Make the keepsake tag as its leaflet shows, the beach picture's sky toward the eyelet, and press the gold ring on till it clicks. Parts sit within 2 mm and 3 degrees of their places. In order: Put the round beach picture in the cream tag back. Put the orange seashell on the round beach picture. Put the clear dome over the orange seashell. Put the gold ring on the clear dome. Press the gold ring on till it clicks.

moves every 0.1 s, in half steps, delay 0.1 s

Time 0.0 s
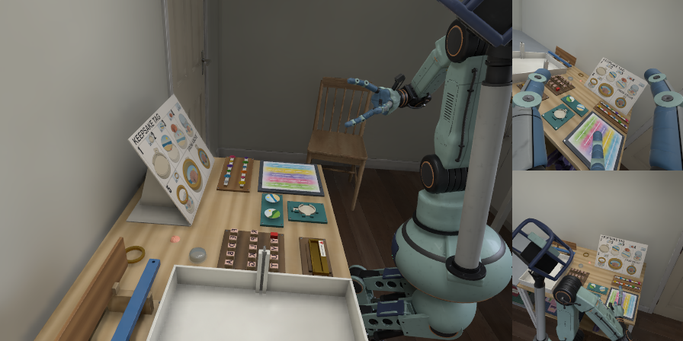C529 R582575500409507459459511591142t500418647i571541647m429541647e627518457

hold
R500496500
R500486500e502486499
R500474500e505470502
R500462500e507460501
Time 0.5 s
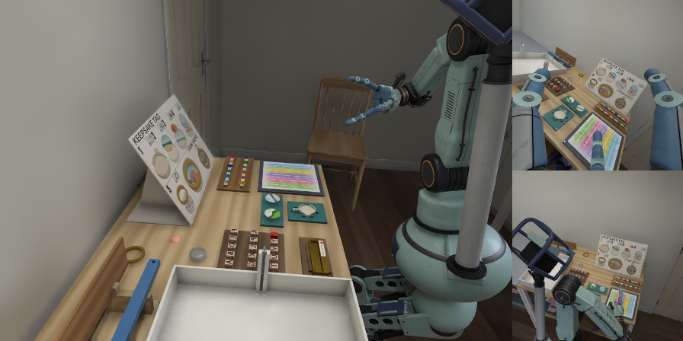C529 R582573500409507459459511591142t500418647i571541647m429541647e627517457

R500454500e506460495
R500448500e504460489
R500452500e504460494
R498460501e504460500
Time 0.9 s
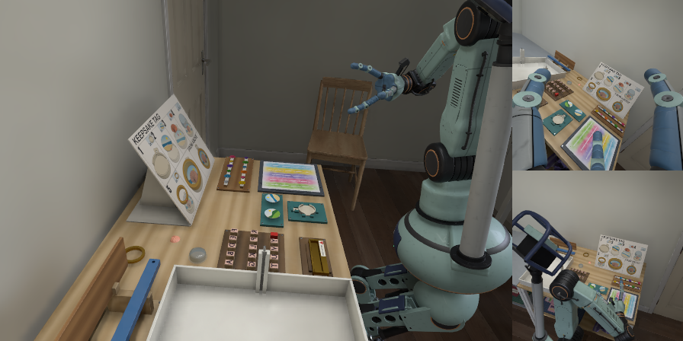C529 R582563500409507459460511591142t500418647i571541647m429541647e629509456

R498460501e503460501
R500460500e502460499
R500458500e502460499
R500458500e503458501
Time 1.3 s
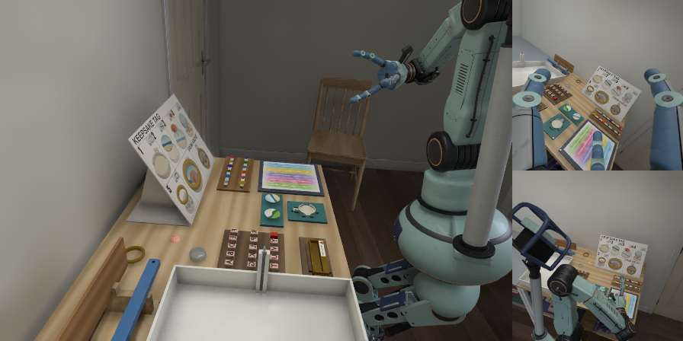C529 R582554500409507459460511591142t500418647i571541647m429541647e629500455

R500458500e501456502
R498458501e502456504
R498460501e502456504
R500462500e503454505
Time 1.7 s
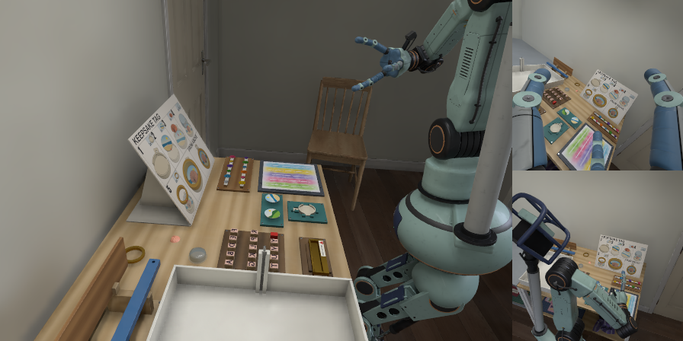C529 R581544501409507459460511591142t500418647i571541647m429541647e630490455

R500466500e502452510
R500476500e503454516
R500490500e503472512
hold
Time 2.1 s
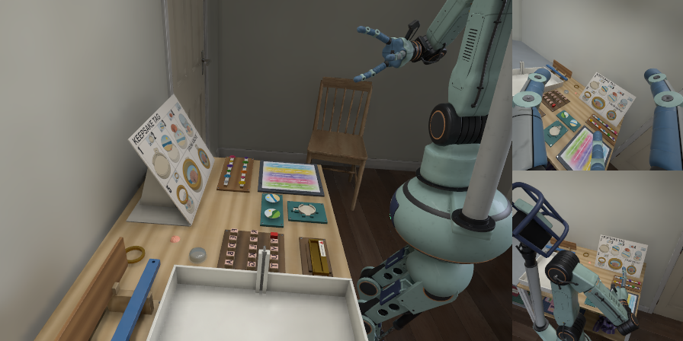C529 R581538500409507459460511591142t500418647i571541647m429541647e630480458

R504500498
hold
hold
hold
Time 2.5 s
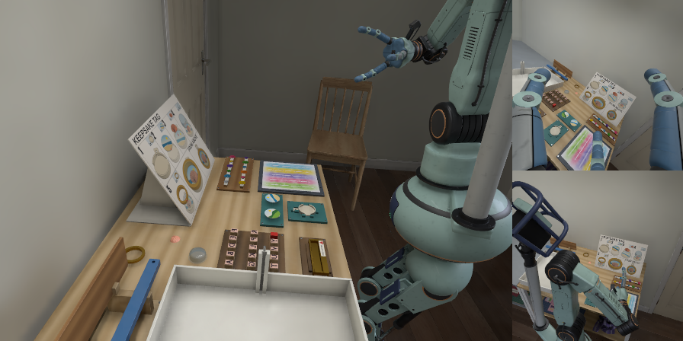C529 R582538500409507459459511591142t500418647i571541647m429541647e631479458

hold
B501503502
B501507504
B502511506
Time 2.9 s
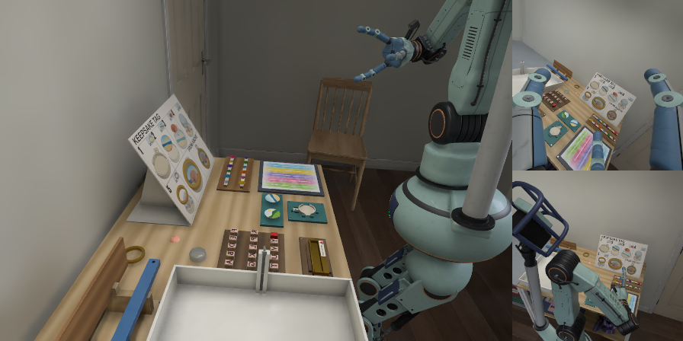C529 R581538500409507458459511591142t500418647i571541647m429541647e630479458

B503513507
B504516509
B504519511
B504522513
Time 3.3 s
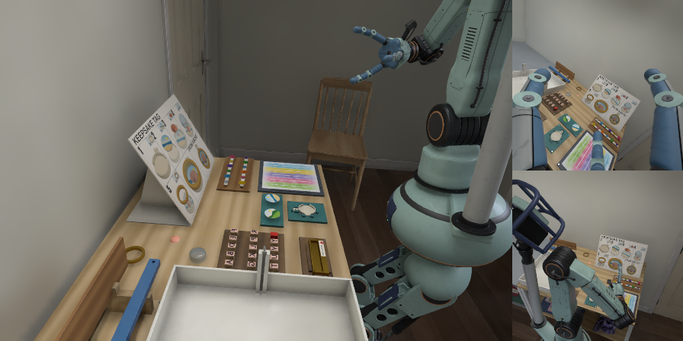C529 R576538493410507456457511590142t500418647i571541647m429541647e627479453

B504525514
B505527516
B506529517
B506531518
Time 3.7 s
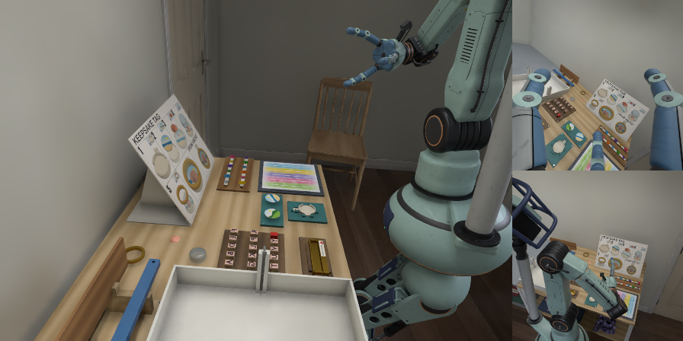C529 R568538481413507452453511587142t500418647i571541647m429541647e621479444

B506533519
B507535520
B507536520
B507538521
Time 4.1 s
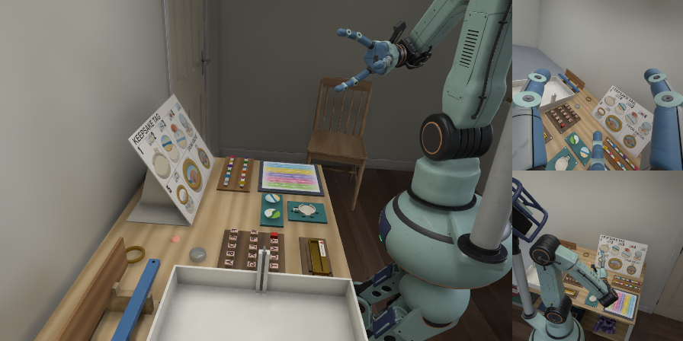C529 R559538465416507447448511585142t500418647i571541647m429541647e614479431

B507538522
B508538522
B508539522
B507539523
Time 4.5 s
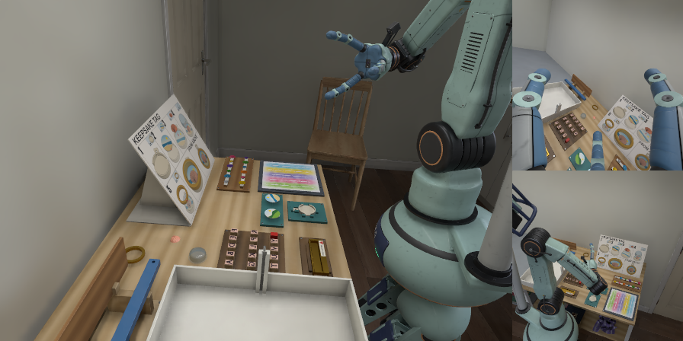C529 R549538446419507441442511581142t500418647i571541647m429541647e606479416

B507539522
B507538522
B507537521
B507536520
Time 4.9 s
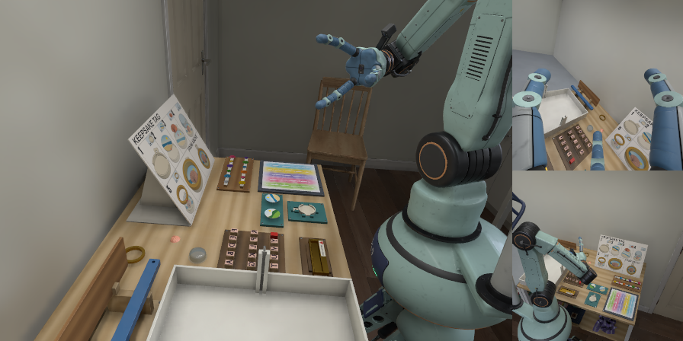C529 R540538425424507436437511577142t500418647i571541647m429541647e599479400

B507534520
B506533519
B506531518
B506529517
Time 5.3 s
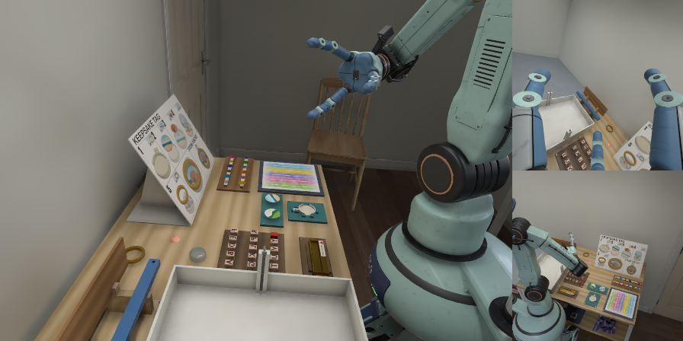C529 R533538408427507432432511573142t500418647i571541647m429541647e594479385

B505526515
B504525514
B504522512
B504519511
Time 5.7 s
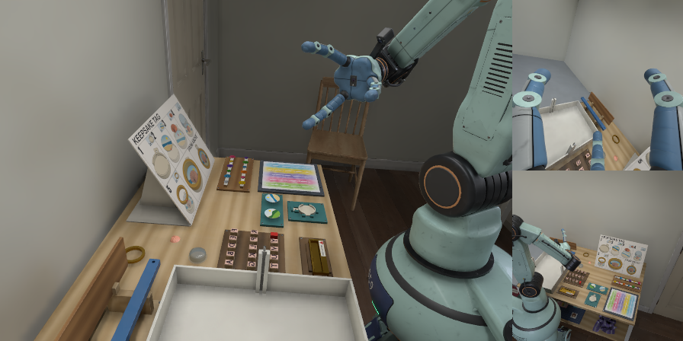C529 R529538394431507428429511570142t500418647i571541647m429541647e591479373

B504516509
B503512507
B502509505
B501506504
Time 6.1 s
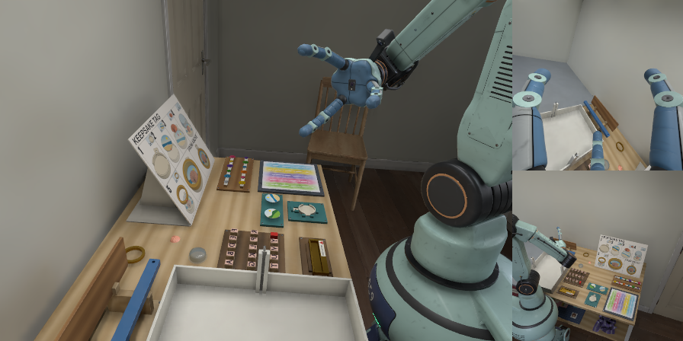C529 R527538385432507427427511568142t500418647i571541647m429541647e589479366

hold
hold
hold
hold
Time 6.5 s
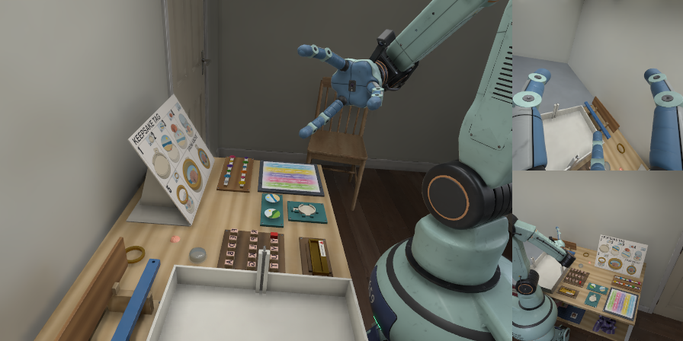C529 R527538384433507426427511567142t500418647i571541647m429541647e589479365

hold
hold
hold
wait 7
R497516508502500490500t500502500i498499500m502499500
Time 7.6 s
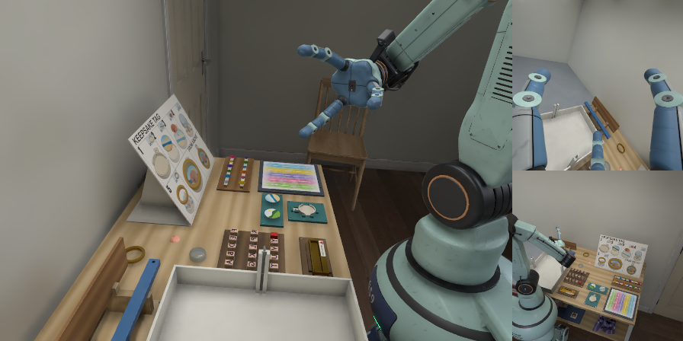C529 R527538384433507426427511567142t500418647i571541647m429541647e589479365

R493532519503500479500t500512500i490494500m510494500
R489550529506500469500i490494500m510494500
R487564539508500461500t500510499i491495499m509495499
R488578552511502453500t500507499i491495499m509495499
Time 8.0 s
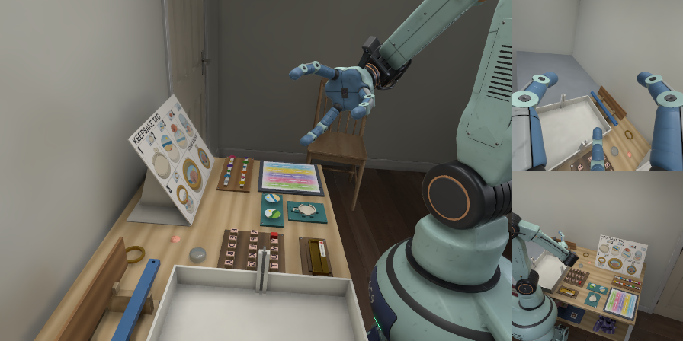C529 R525547389436521426430522568125t500429647i561535647m439535647e587479369

R493588561516504449500t500505500i490495500m510495500
R496590568519506450500t500505500i489494500m511494500
R497590574521506451500t500506500i489494500m511494500
R499588580525508453500t500508500i490494500m510494500
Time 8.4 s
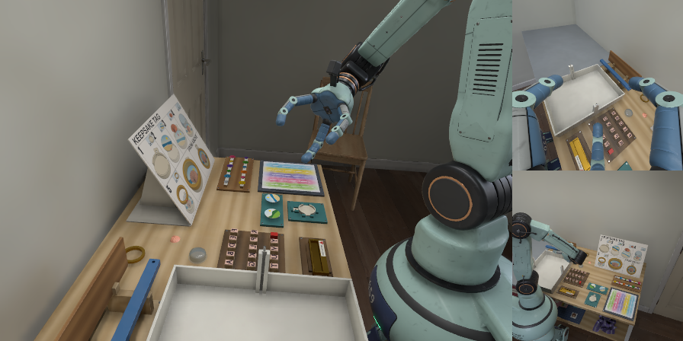C529 R524567403447551432443539573102t500437646i549529647m451529647e582480380

R500584581527510457500t500508500i490494498m510494498
R500578586528510461500t500509500i490494494m510494494
R500576590530510464500t500509500i491494492m509494492
R497572594532510468500t500509500
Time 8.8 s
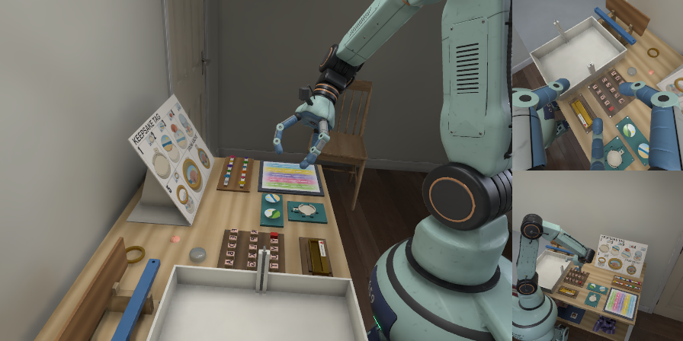C529 R525586422464577447460539583074t500448646i536521643m464521643e576483391

R495568595532510470500t500512495
R491566596534510473500i499500500m501500500
R489564600534510478500t500508500i491495497m509495497
R483562598534508482500t500499500i500501500m500501500
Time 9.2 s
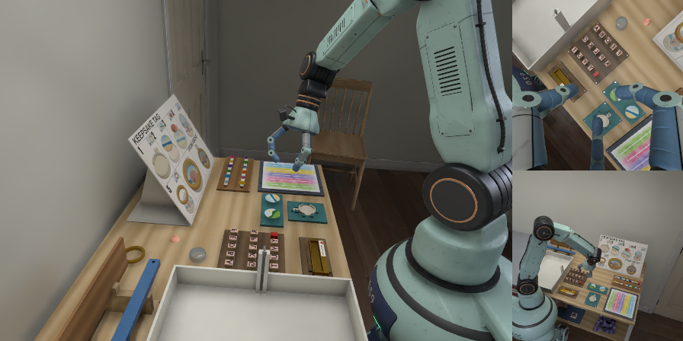C529 R524602444479592468474526593059t500461642i532518638m468518638e569487402

R479562598535508484500t500504497i498499499m502499499
R474564596534508487500t500510494i493496497m507496497
R469568591533506489500t500501496i503501501m497501501
R470578578529504491500i505503502
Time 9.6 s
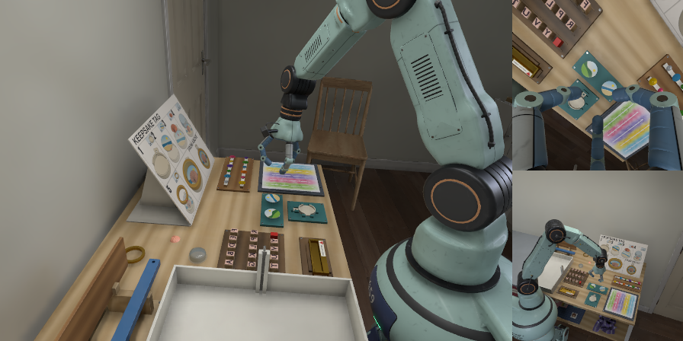C529 R519616466489599492481506598045t500468639i525515636m475515636e560495412

R472586559523502492500
R486588531511502491500
R499578503500500491500m499501500
R509558487497500493500t500501500
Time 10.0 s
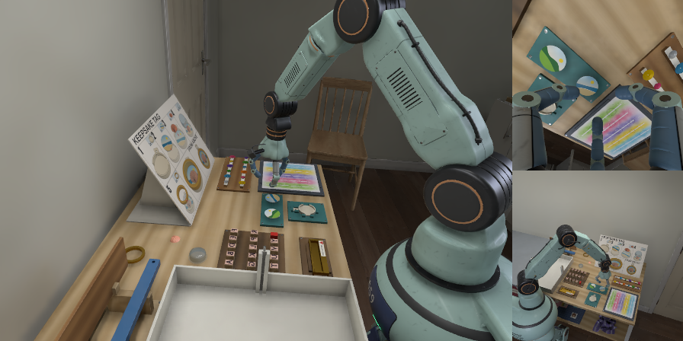C529 R515635477497600503482497598058t500463638i532518639m468518638e550507422

R510538482496500495500t500501500
R508518488497500497500t500499500
R502506495t500499500
hold
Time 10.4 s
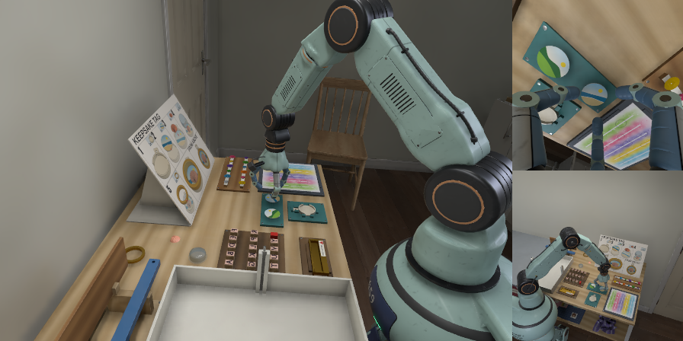C529 R517642474500600500482500598058t500463639i532519639m468518638e547512426

R500500500
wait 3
R504508500
R509518500
R511522499
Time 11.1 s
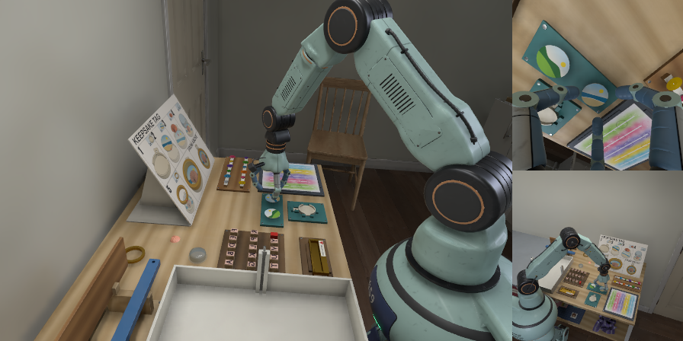C529 R518643474500600500482500598058t500463639i532519639m468518638e547513426

R509522500
R506522499
R503520501
R500516500
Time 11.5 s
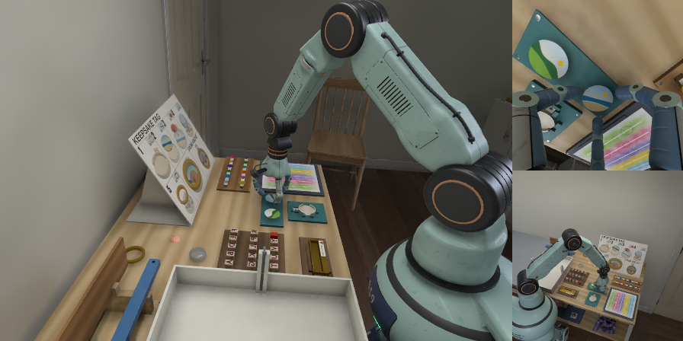C529 R519648474500600500482500598058t500463639i532519639m468518638e546515428

R500512500
hold
hold
hold
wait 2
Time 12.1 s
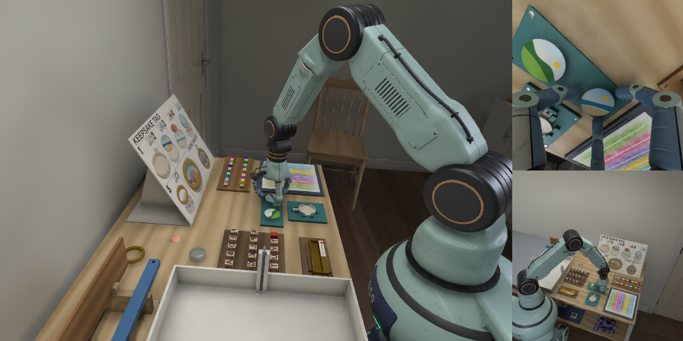C529 R519650474500600500482500598058t500463639i532519639m468518638e545517429

Rt500505496i496498494m504498494
Rt500505494
Rt500504495i496498495m504498495
Ri496497499m504498499
hold
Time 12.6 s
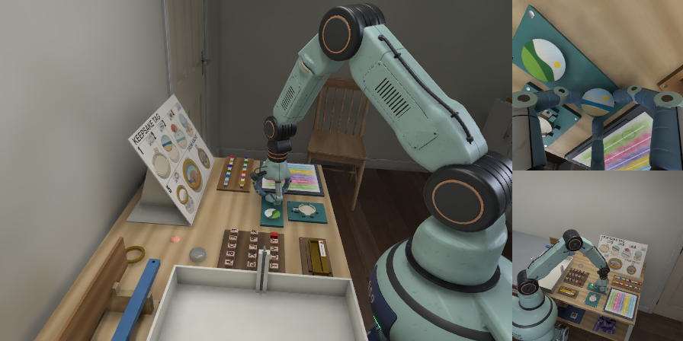C529 R519650474500600500482500598048t500468633i527516633m473516633e545517429

Rt500501500i497498500m503498500
Rt500503500
Rt500504500
Rt500500501i497499499m502499499
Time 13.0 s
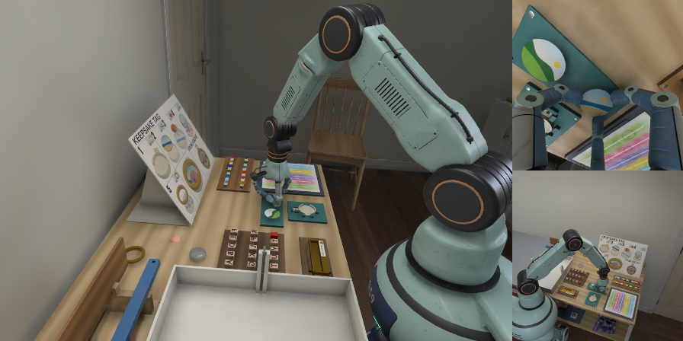C529 R519650474500600500482500598043t500469633i525514633m475514633e545517429

Ri496498498m503498498
Rt500501499i495497498m505497499
R500500500t500502498i496498499
Rt500503498
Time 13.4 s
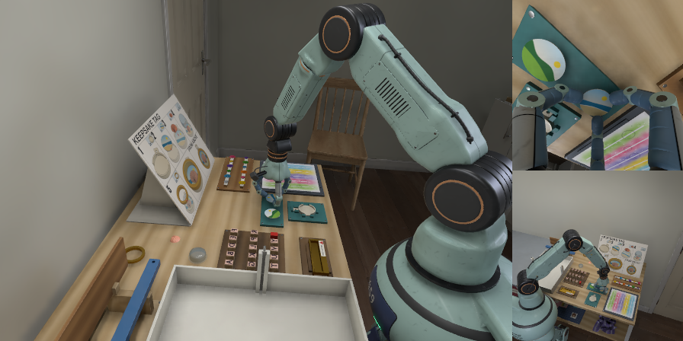C529 R519650474500600500482500598041t500469633i523513632m476513632e545517429

R500498500i496498499
hold
hold
hold
R502486499503500501500
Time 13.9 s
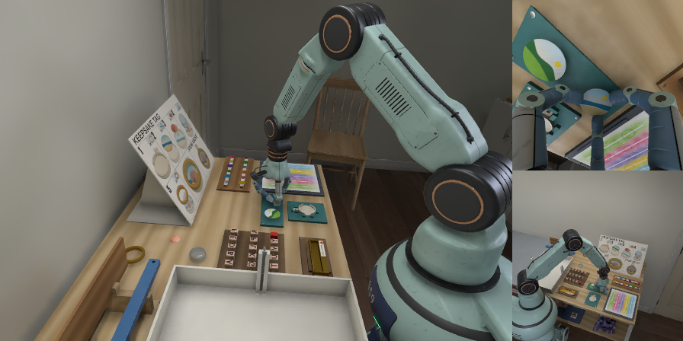C529 R519650474500600500482500598040t500470632i523513633m477513633e545516429

R505472496507502501500
R514470492519508502500
R526478486529514506500
R552482474531524514500
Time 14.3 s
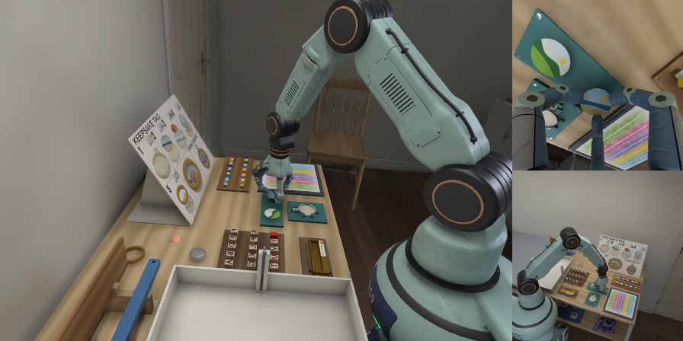C529 R521645473499600507485493599040t500470632i523513633m477513633e547511425

R574486464522534519500
R584494462504538509500
R583502464485540496500
R562510476472530491500
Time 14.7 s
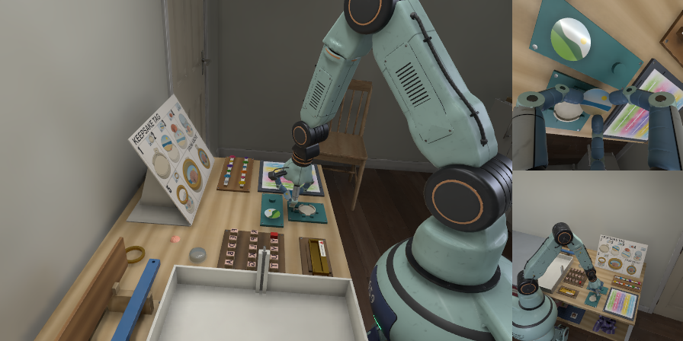C529 R535642467493597523509477597040t500470632i523513633m477513633e554502419

R537512490468518493500
R520516495472510497500
R509520496482506499500
R502514499491502500500
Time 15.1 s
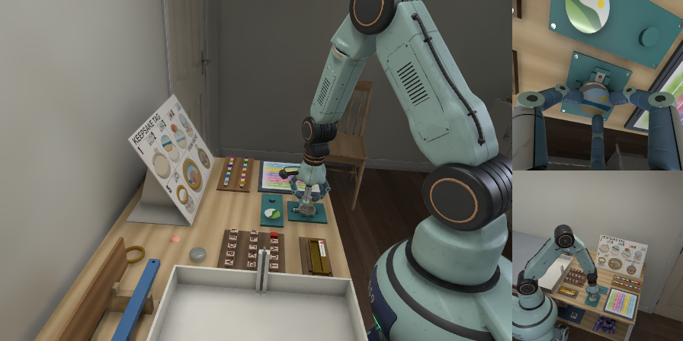C529 R545645463500600504525497597039t500470632i523513633m477513633e557503424

R500504500
hold
hold
hold
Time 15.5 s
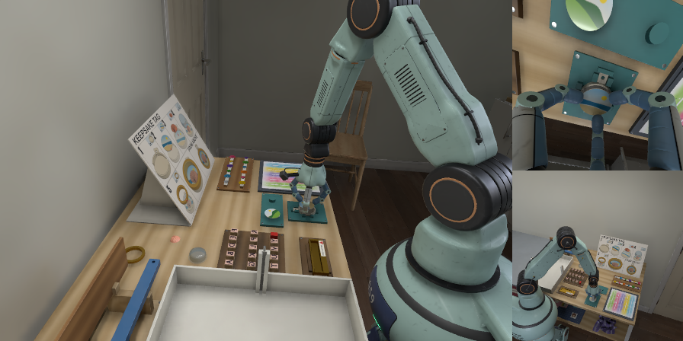C529 R545646462500600500526500597040t500469632i523513633m477513633e557505426

hold
Rt500502500i497497499m503498498
hold
hold
hold
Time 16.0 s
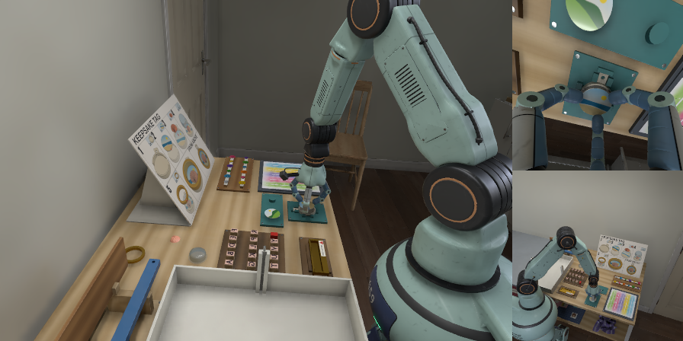C529 R545646462500600500526500597040t500469633i523512633m478513633e557505426

hold
R503510501500496500500
R507520501500492500500
R504518500
R502510499
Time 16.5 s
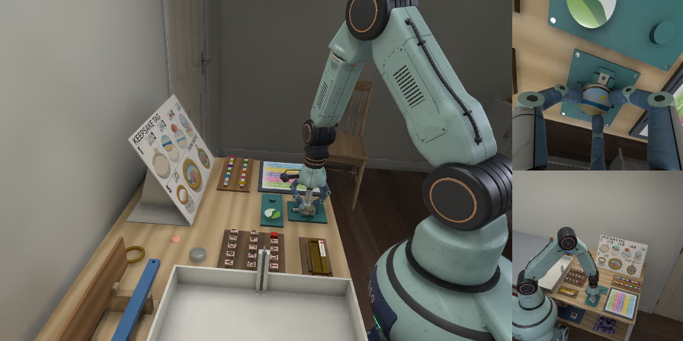C529 R546649462500600500523500597040t500469633i523512633m478513633e557507427

R500504500
hold
hold
Ri498498498m502497498
hold
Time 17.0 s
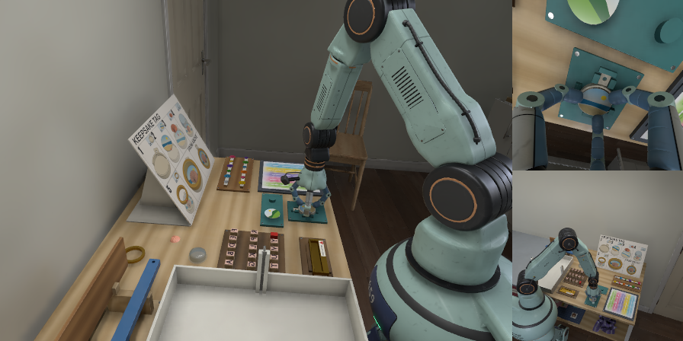C529 R546650462500600500522500598040t500469633i523512633m478513633e556507428

hold
Rt500501499i499499499m501499499
Rt500501500i500500501m500500501
Rt500498503i502501500m498501500
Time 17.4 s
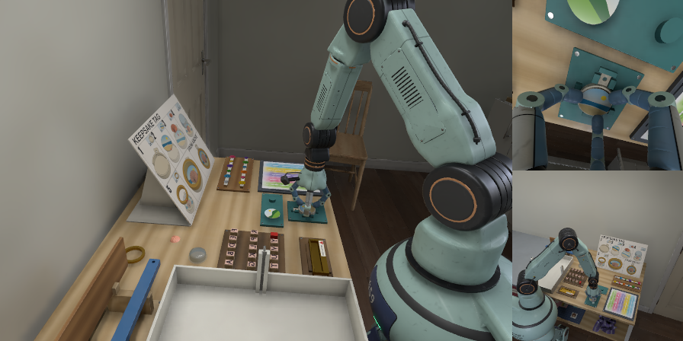C529 R546650462500600500522500598040t500469633i523512633m477513632e556507428

Rt500495506i504502500m496502500
R500500500t500496505i504502500m496502500
Rt500498502
Rt500497501
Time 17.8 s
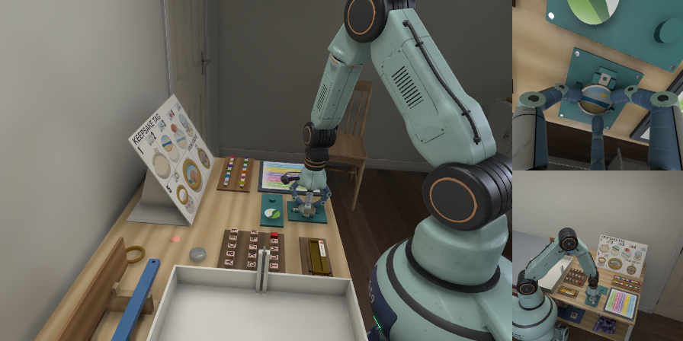C529 R546650462500600500522500598045t500467637i525514633m474515633e556507428

Rt500497500
Rt500496500
Rt500497499
Rt500498498
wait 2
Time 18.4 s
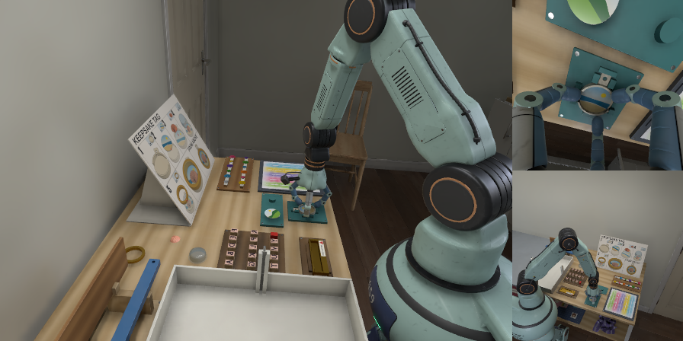C529 R546650462500600499522500598048t500465635i527515633m473515633e556507428

Rt500502500i503502502m497502502
Rt500502501
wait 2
R500498500
hold
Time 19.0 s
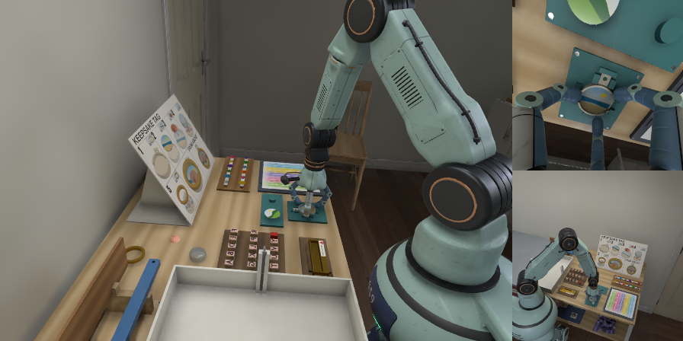C529 R546650462500600500522500598051t500466635i529516635m471517634e556507428

hold
hold
R500484500t500506498i496498498m505497498
R496468495504500500500
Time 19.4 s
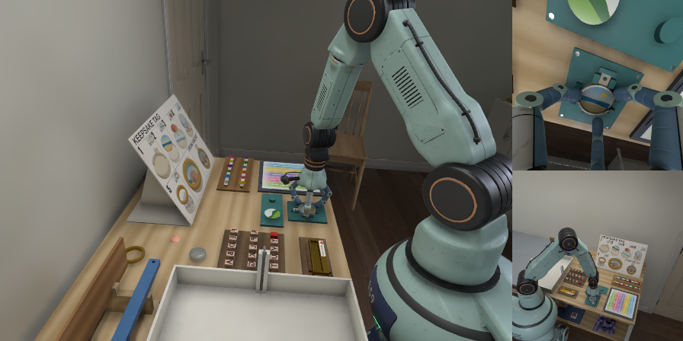C529 R546649462500600500522500598051t500467635i529516635m471517635e556507428

R485466483518498501500t500504498i496498498
R474470472529496502500i497498499m503498499
R470480472527496505500
R469488475518496511500t500497501
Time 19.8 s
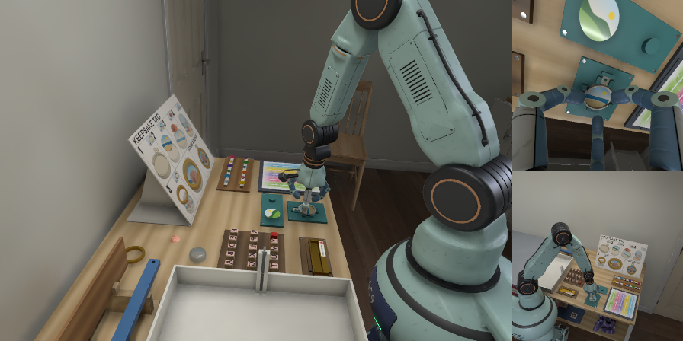C529 R542642459499599515520486597041t500472633i525514633m476514633e556501419

R476492480515496513500t500501500i499500500
R480492481514496511500
R474492477513494514500
R463490473512494517500
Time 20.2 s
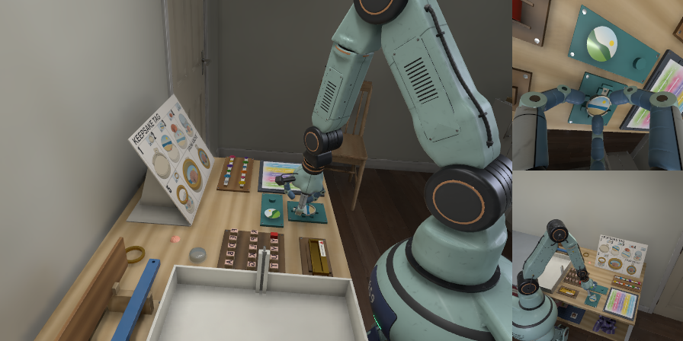C529 R536640455490596526519476595039t500472633i524514633m477513633e555498412

R440488455511490519500
R416488442510486522500
R400490440509484524500
R395492445506484523500
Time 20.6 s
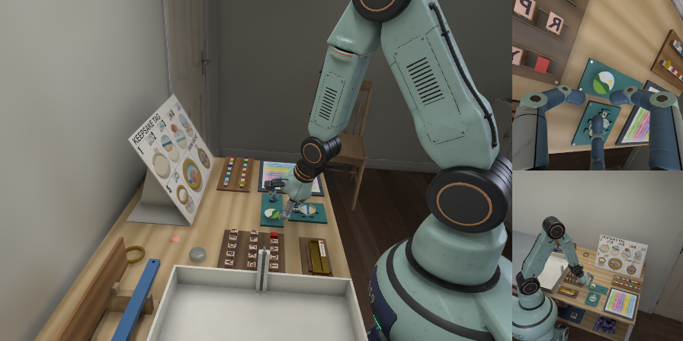C529 R521638444473591532515471594039t500473633i524514633m477513632e552496405

R393494450501484517500
R387496455497484512500
R386500462494486507500
R385502469493486499500
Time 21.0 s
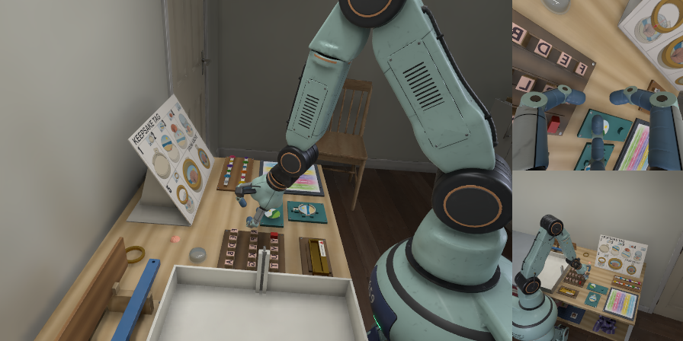C529 R497636434460587529508471596039t500473633i524514633m477513632e544498398

R379504476488486488500
R377508482484486474500
R380510489482488462500
R385514489480490456500
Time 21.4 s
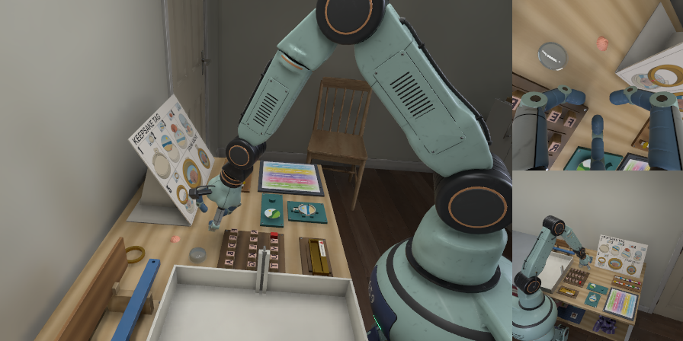C529 R471638429470594517495481598039t500473633i524514633m477513632e535505396

R407516494480492461500
R434518500481492469500
R461522500486496480500
R481524502491498491500
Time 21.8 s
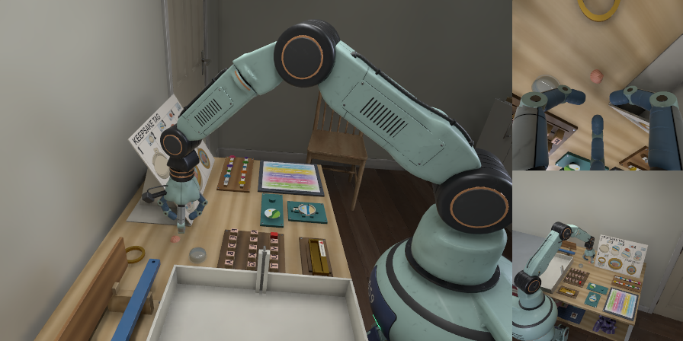C529 R454642428497600503486497599039t500473633i524514633m477513632e520523399

R494514501
hold
R500500500500500500500
hold
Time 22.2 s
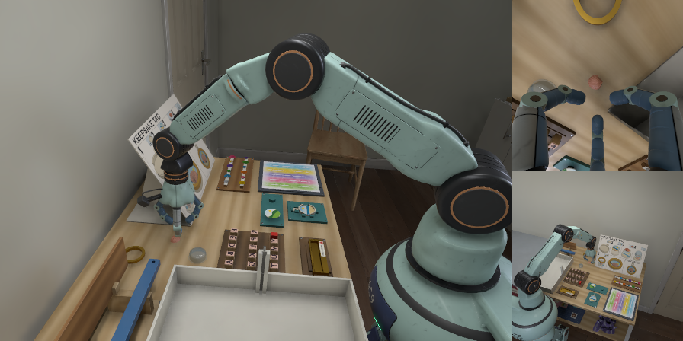C529 R452645428500600500485500599039t500473633i524514633m477513632e517529400

hold
hold
hold
R494504492500498500500
R486510484500494500500
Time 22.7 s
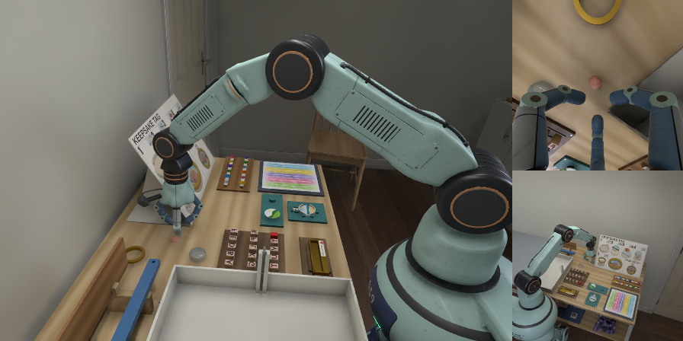C529 R452645428500600500485500599039t500473633i524514633m477513632e517530401

R487528486
R491544491500498500500
R496544495500498500500
R499532498
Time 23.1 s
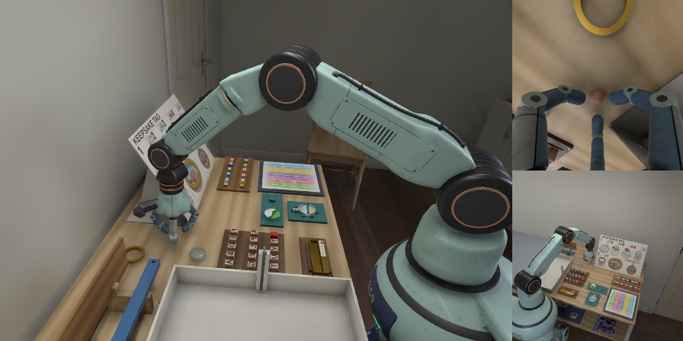C529 R450652425500600500482500598039t500473633i524514633m477513632e514534400

R500518500
hold
hold
hold
Rm500501501
